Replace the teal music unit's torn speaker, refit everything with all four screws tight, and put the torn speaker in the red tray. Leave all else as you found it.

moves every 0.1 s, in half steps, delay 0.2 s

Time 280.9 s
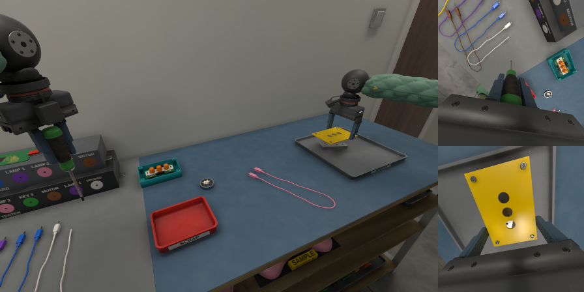C531 R623604445500600500460500591099e719559361 L412560341500600500542500591029e390533220

R389486475e432448553
R378494474e424450557
R374496471e418458558
R372496472e410458559
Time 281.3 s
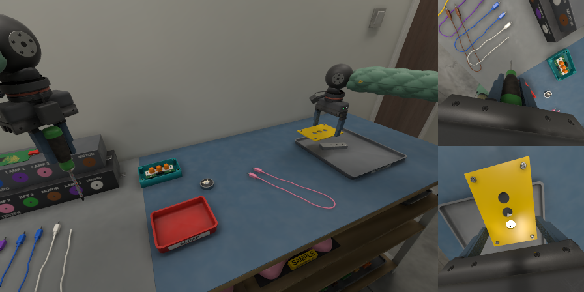C531 R603600441501600500460501591099e710551369 L412560341500600500542500591029e390532220

R372496472e404458556
R374494471e399456553
R374494471e396462550
R370494471e389466550
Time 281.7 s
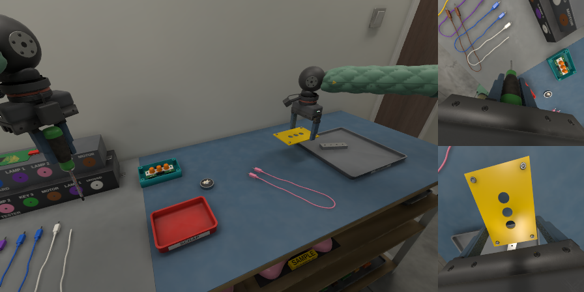C531 R577600435501600500460501591099e693542379 L412560341500600500542500591029e390532220

R370496471e383470547
R374498471e382474542
R375496474e380480538
R374496471e376484534
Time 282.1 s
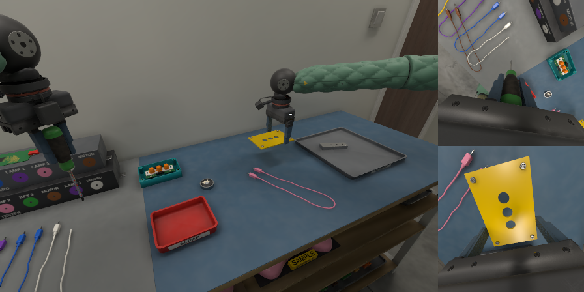C531 R550600429501600500460501591099e672534388 L412560341500600500542500591029e390532220

R374496471e372486529
R376496473502500501500e372488523
R373496473e367494519
R372496472e365498515
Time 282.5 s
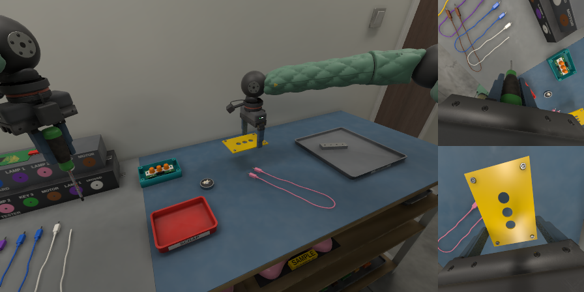C531 R524600424501600500460501591099e649529394 L411560341500600500542500591029e390532219

R372496472e364502510
R375498474e364506504
R378496474e369510498
R378496474e365512492
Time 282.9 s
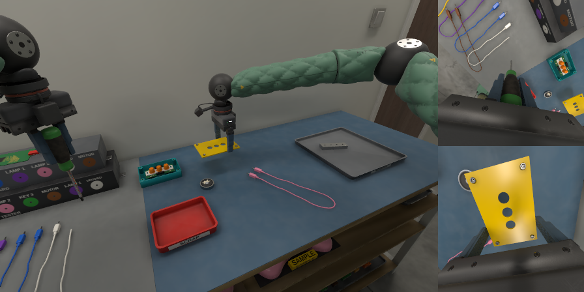C531 R496600418501600500460500591099e623526396 L411560341500600500542500591029e390532219

R376496473e362516487
R379496475e365520480
R382496475e366526475
R393500476e378530474
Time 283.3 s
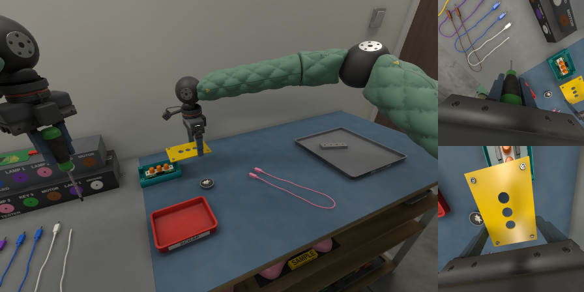C531 R470600413501600500460500591099e598527394 L411560341500600500542500591029e390532219

R410506482e393528474
R436520487e418534481
R459534490
R481542495
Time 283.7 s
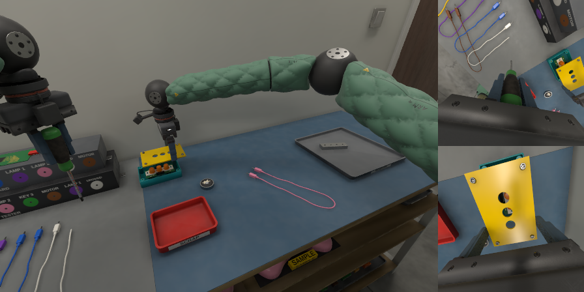C531 R448601408501600500460500591099e575529389 L411560341500600500542500591029e390532220

R494540498
R501526498
R503506500
hold
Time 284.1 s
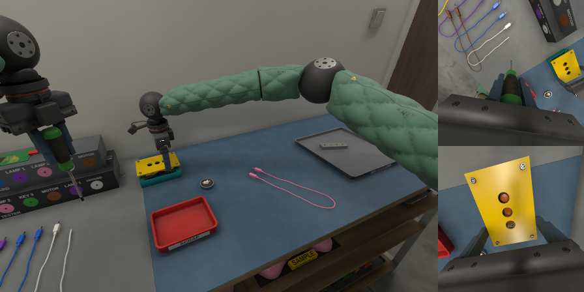C531 R444610407500600500460500591099e569534388 L411560341500600500542500591029e390532220

hold
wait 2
R504498501
hold
R504496501
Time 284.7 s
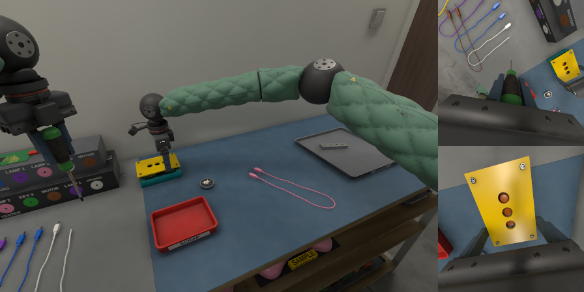C531 R444611407500600500460500591099e569535388 L411560341500600500542500591029e390532219

hold
hold
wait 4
R502500497
R502502497
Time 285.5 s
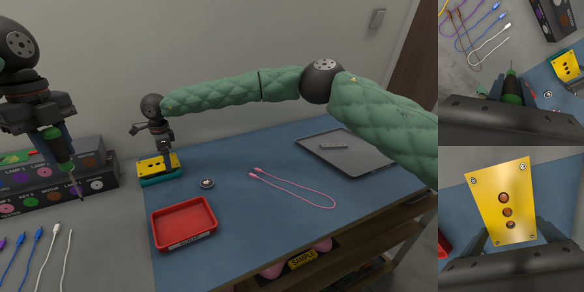C531 R444611408500600500460500591099e569535388 L411560341500600500542500591029e390532219

R503504500
R503504500
R503502500
hold
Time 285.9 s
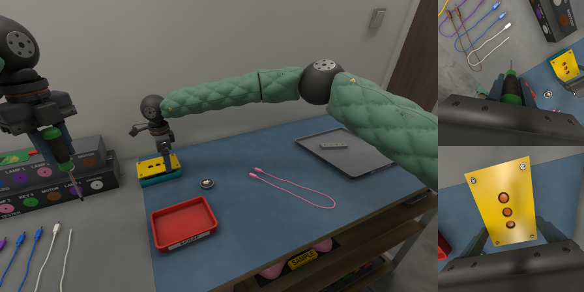C531 R444612407500600500460500591099e569536388 L411560341500600500542500591029e390532219

hold
hold
R503510500
R503522500498500499500
R502518497
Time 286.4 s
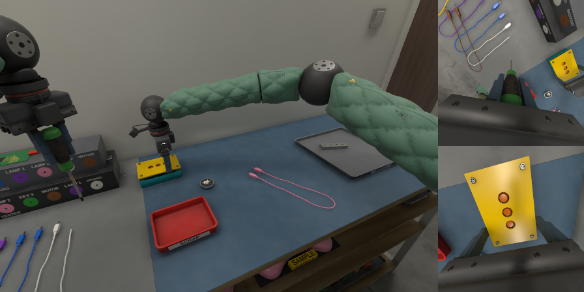C531 R444612407500600500460500591099e569536388 L411560341500600500542500591029e390532219

R501504498
hold
R504500498
R504500498500500500508
hold
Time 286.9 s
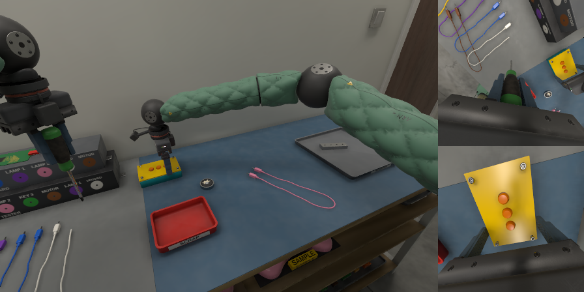C531 R444616407501600500460501591099e568538389 L411560341500600500542500591029e390532220

R504500498500500500510
hold
hold
hold
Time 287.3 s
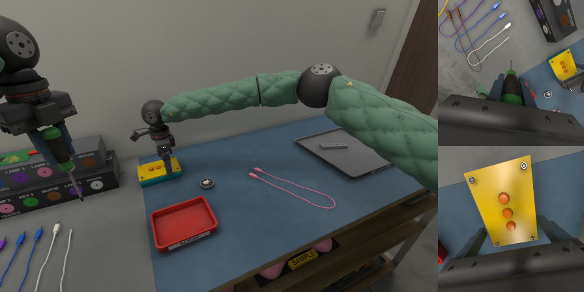C531 R444616407501600500460501591109e568538389 L411560341500600500542500591029e390532220

hold
R503496500500500500493
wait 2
R501496498502500501508
hold
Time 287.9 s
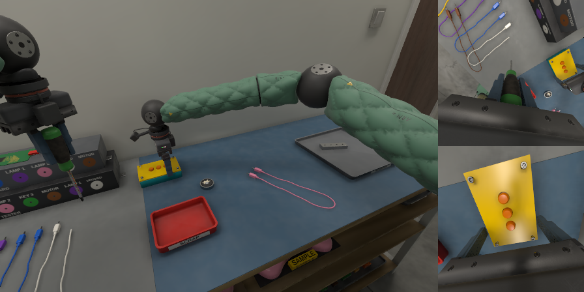C531 R444616407501600500460501591103e568538389 L411560341500600500542500591029e390532219

R503496500
hold
hold
hold
hold
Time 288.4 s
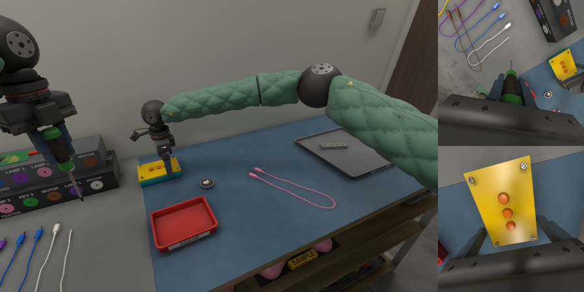C531 R444616407501600500460500591110e568538389 L411560341500600500542500591029e390532220

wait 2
Re477500490
Re471474479
Re462456470
R502494497e461454466
Re457458464
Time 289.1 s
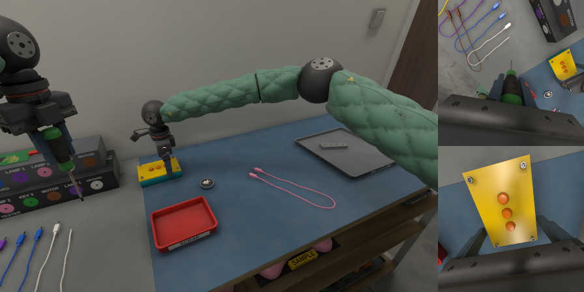C531 R444616408501600500460500591110e567534387 L411560341500600500542500591029e390532220

Re456462462
Re453464460
Re451468459
R503496500e458482466
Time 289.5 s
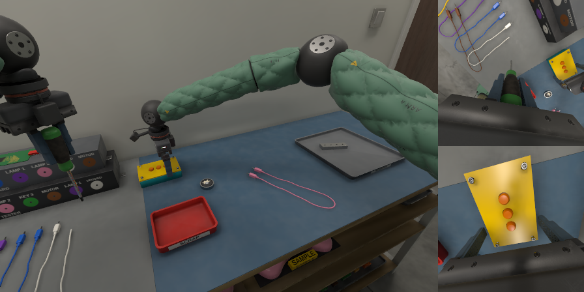C531 R444616407501600500460500591110e562521379 L411560341500600500542500591029e390532220

Re470502483
hold
hold
hold
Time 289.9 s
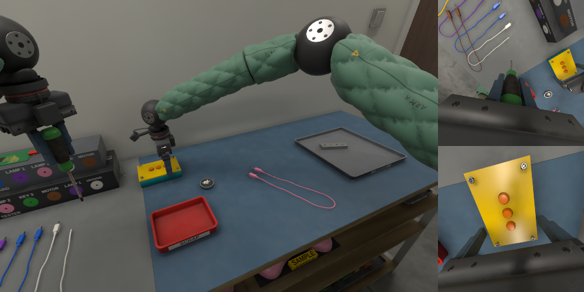C531 R444616407501600500460500591110e558512372 L411560341500600500542500591029e390532220

hold
R504498498493500512500e518536529 L506496505500476500500
R506500499487502526500e553554558 L511496519500452500500
R512502507483502540500 L525496556500440500500
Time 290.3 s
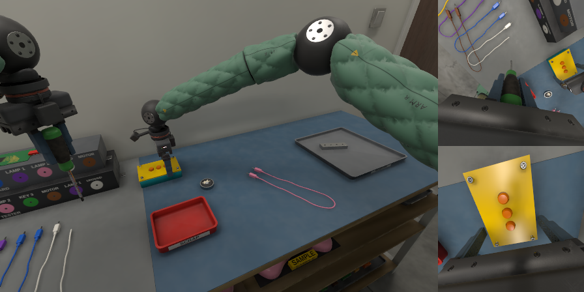C531 R444616407500600500459500591110e558512372 L411560341500600500540500592029e390532220

R513502506480500551500 L537496591500438500500
R513500506476500555500 L548508623499440502500e537480627
R512500502475500557500 L550522637500440503500e545486639
R512498502474500558500 L552552644502438501500e550502645
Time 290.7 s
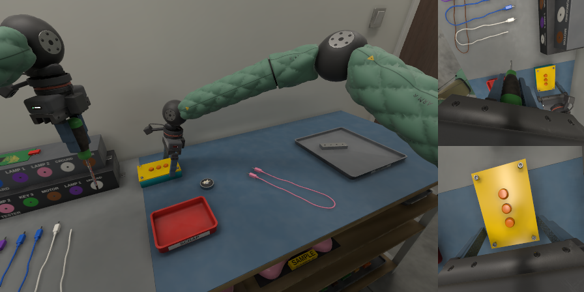C531 R446617408471595487460500592110e576519385 L416560355501600499499501600029e393529230

R513498503475500557500 L546574631502440501500e548520633
R513496503475502557500 L536572603502440501500e542526611
R515492504476502555500 L525552574502440501500e535520581
R515492504481500546500 L513530538503438500500e521514550
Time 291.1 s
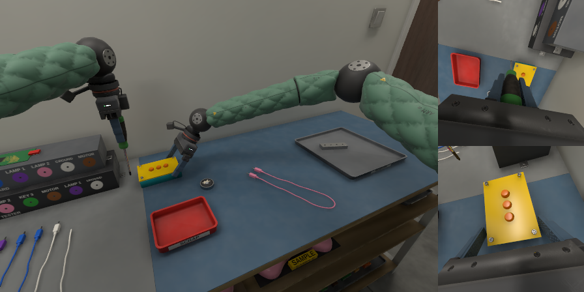C531 R447617408441576473459501591110e599538398 L424570380500600499461501592029e402527256

R512490502487500533478 L504514511503444500500
R506494499492500519500 L497506498502464501500
hold
L500496497500498500500
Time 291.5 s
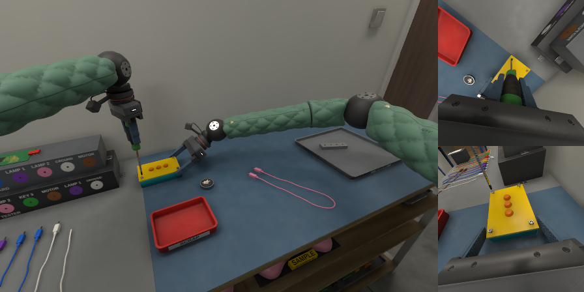C531 R450616410420549465460500592100e615563404 L428578391500600500424500565029e406528265

hold
hold
hold
hold
hold
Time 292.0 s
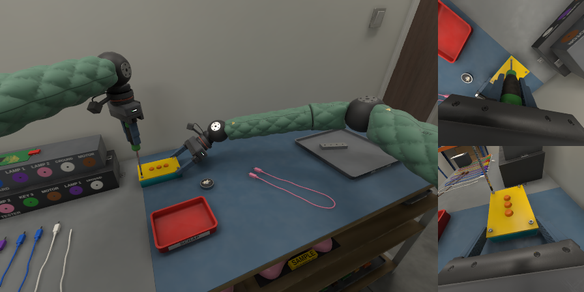C531 R450616410419547465460500592100e617566404 L428578391500600500423500563029e406528265

hold
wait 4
L501502498
L503508500
L501510498
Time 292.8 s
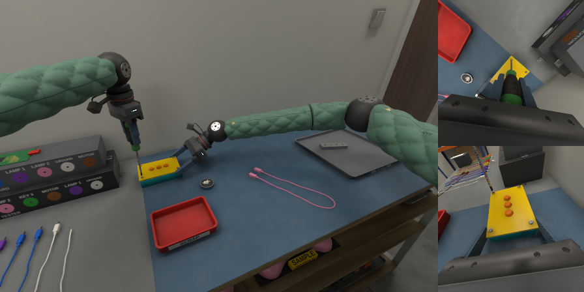C531 R450616410419547465460500592100e617566404 L428579391500600500423500563029e406528265

L501506498500508500500
L502502497500544500500
L505500494500584500500e500524516
L503500492501608498500e497526510
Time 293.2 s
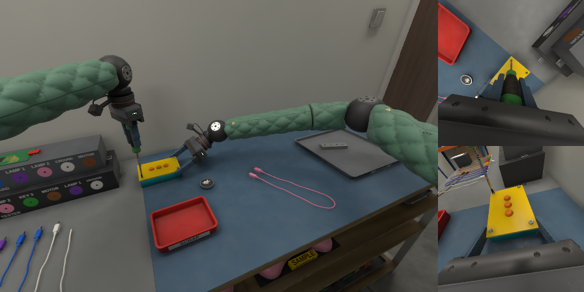C531 R450616410419547465460500592100e617566404 L428580391500600500424500565029e406529265

L503500492501610498500e497528510
L502500491500610500500e496532512
L502500491500612500500e497528510
L499500492501614498500e495528509
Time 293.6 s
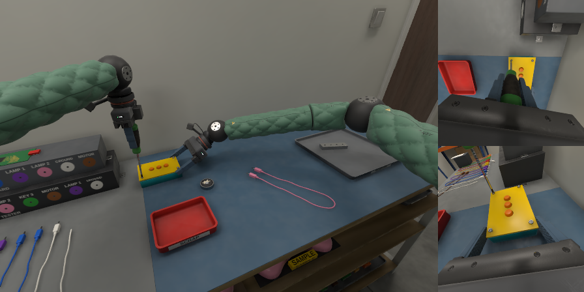C531 R450616410419547465460500592100e617567404 L428580389500600500490500600029e404532265

L496500492500612500500
L495500493500610500500
L495500493500614500500e498526512
L494500495500612500500e500524513
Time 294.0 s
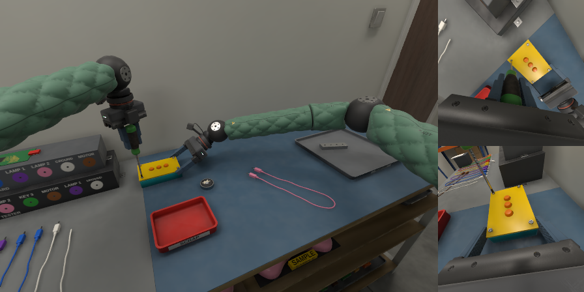C531 R450616410419547465460500592100e617567404 L428580388500600500565500576029e403536264

L495500496500604500500e502522514
L497500498500568500500
hold
L501500498500506500500
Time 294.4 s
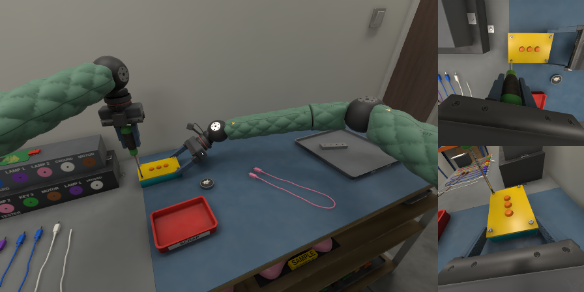C531 R450616410419547465460500592100e617567404 L427581387500600500599500511029e401539264

hold
hold
L498500499500542500500
L496500499500586500500e503518515
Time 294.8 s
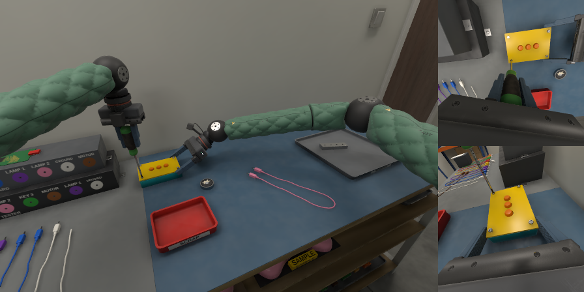C531 R450616410419547465460500592100e617567404 L427581387500600500600500505029e401540264

L494500501500608500500
L494500501500612500500e505518517
L496500502500610500500
L498500503502610501500e505520517
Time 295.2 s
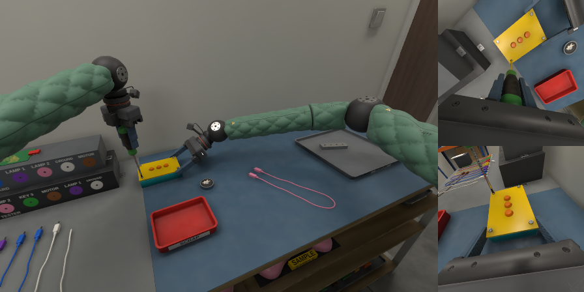C531 R450616410419547465460500592100e617567404 L426581388500600499585500448029e401542264

L499500504502610501500
L499500504500610500500e507520521
L501500506500612500500
L501500506501612498500e507518521
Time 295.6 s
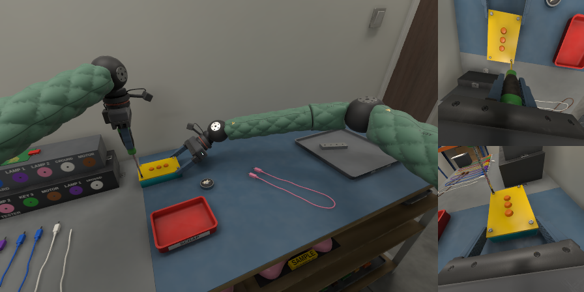C531 R450616410419547465460500592100e617567404 L425581389500600500523500403029e401544265

L503500505501612498500
L505500504500610500500e508518519
L508500503502612501500
L506500502500606500500e508516519
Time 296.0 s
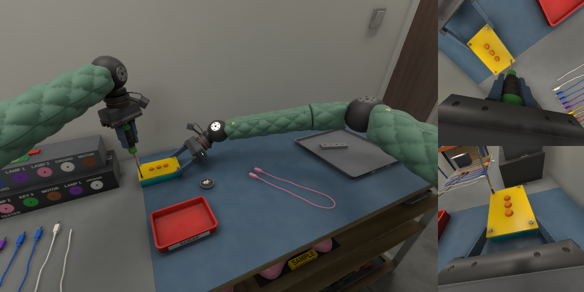C531 R450616410419547465460500592100e617567404 L425581390500600500447500416029e401546267

L504500501500566500500
hold
hold
L501500498500500500500
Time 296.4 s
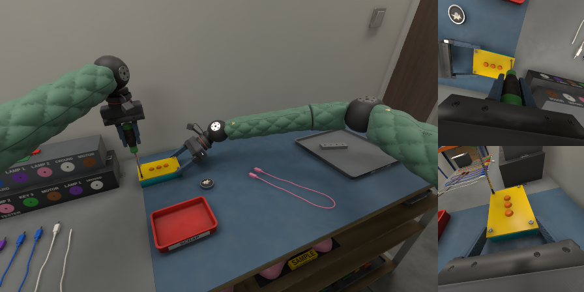C531 R450616410419547465460500592100e617567404 L426581391500600500408500460029e402548268

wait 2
L500494497502460501500
L499490494502420501500e505496507
L498488493500396500500e507490508
L497490490500388500500e505494509
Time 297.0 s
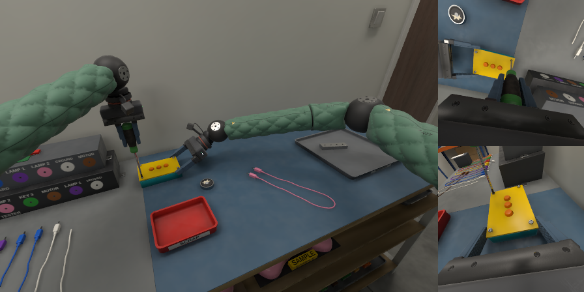C531 R450616410419547465460500592100e617567404 L426581391500600500412500453029e402548268

L497494490500384500500e503498505
L499498492500384500500e503498505
L500496490500386500500
L502496491500386500500e503498505
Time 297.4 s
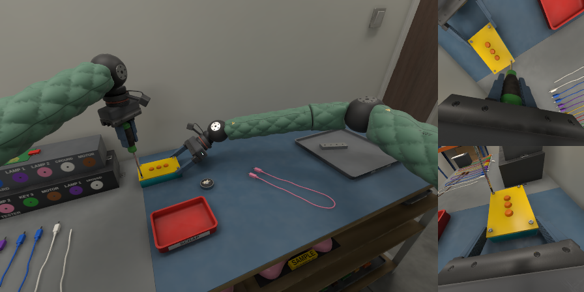C531 R450616410419547465460500592100e617567404 L425580389500600500471500404029e401545266

L505496491500388500500e505496507
L506496492500388500500e505496507
L506496492500390500500e505496509
L507496495500390500500e507494511
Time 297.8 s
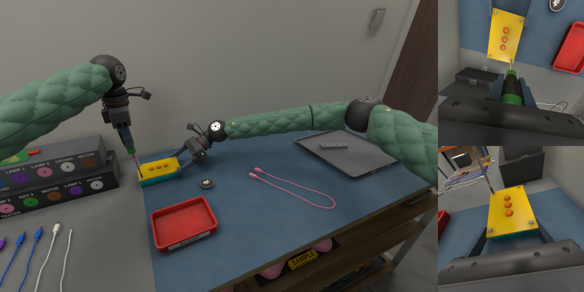C531 R450616410419547465460500592100e617567404 L425580388500600500550500413029e401543265

L508496496500390500500e508494512
L508496496500388500500e509496515
L508496499500388500500e509496515
L508498499500390500500
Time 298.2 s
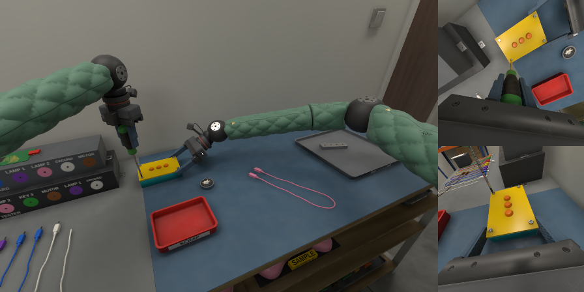C531 R450616410419547465460500592100e617567404 L426580387500600500594500465029e401540263

L510496500500390500500e510492516
L509496502500388500500e512492517
L508494503500384500500e513490518
L505496504500382500500e513492518
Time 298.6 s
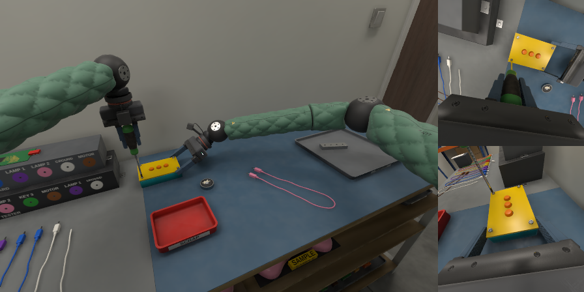C531 R450616410419547465460500592100e617567404 L428580387500600500585500552029e402537264

L503496505500382500500
L502498507500384500500e513490518
L499500507502382501500
L501504506502382501500e512492517
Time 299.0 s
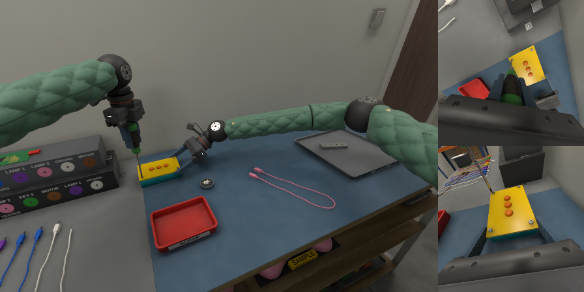C531 R450616410419547465460500592100e617567404 L429580388500600499519501598029e403534264

L502508501500434500500
L502502497500520500500
L502500491500588500500e497528513
L502500488500614497500e497526510
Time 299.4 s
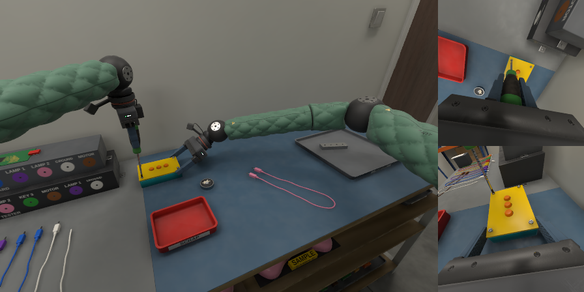C531 R450616410419547465460500592100e617567404 L428581390500600500450500587029e405530265

L500500490498618499500
L499500492500616500500
L499500492500618500500e496532512
L496500492498616499500
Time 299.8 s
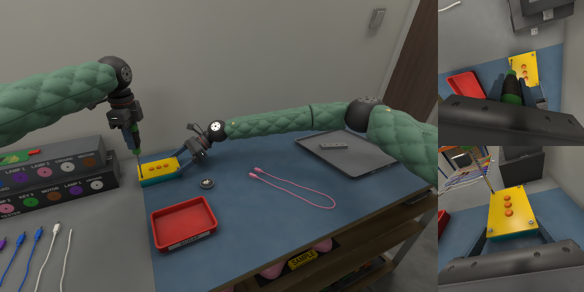C531 R450616410419547465460500592100e617567404 L429581389500600500517500599029e403533264

L495500493500614500500e499526514
L494500495500618500500e498528512
L494500498500618500500e500528513
L496500499500614500500
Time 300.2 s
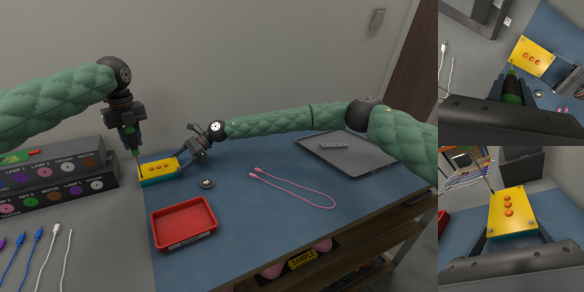C531 R450616410419547465460500592100e617567404 L428581387499600500584500554029e402538264

L496500499500616500500e502524517
L494500501501618498500
L496500502500616497500e503524518
L498500503498616499500
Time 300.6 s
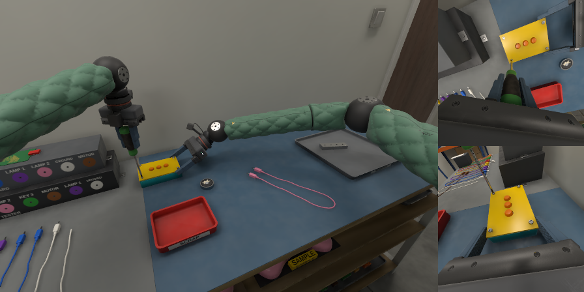C531 R450616410419547465460500592100e617567404 L426581387499600500597501474029e401541264

L499500504500616500500e507520521
L499500504500614500500
L502500504500616497500e507520521
L502500504498614499500
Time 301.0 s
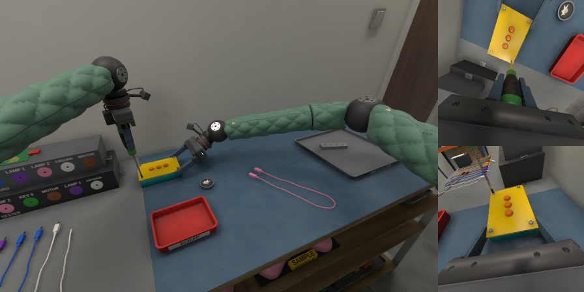C531 R450616410419547465460500592100e617567404 L425581388499600500547501411029e401544265

L505500504498618499500e508520522
L505500504498614499500
L506500502498614499500e508518522
L506500502498616499500
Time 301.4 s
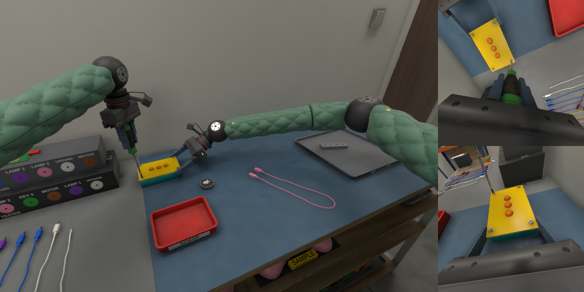C531 R450616410419547465460500592100e617567404 L425581390499600500465500406029e401546266

L507500501498590499500
L504500498498546499500
hold
hold
